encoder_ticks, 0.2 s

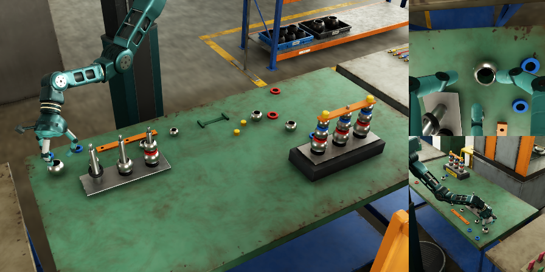R joints 90 44 60 26 -62 142, 125 -617 897, 5 -15 -99, -54 83 -15, 64, tips 0 -40 147, 35 20 147, -35 20 147. Torso joints 677. Base. Camera 1148 -1167 1806, -47 63 -62, 80 60 0
3076,2543,2730,2345,1347,3667,64,0,-40,147,35,20,147,-35,20,147,677,0,0,2048

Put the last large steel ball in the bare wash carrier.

3088,2530,2724,2342,1381,3669,64,0,-40,147,35,20,147,-35,20,147,677,0,0,2048
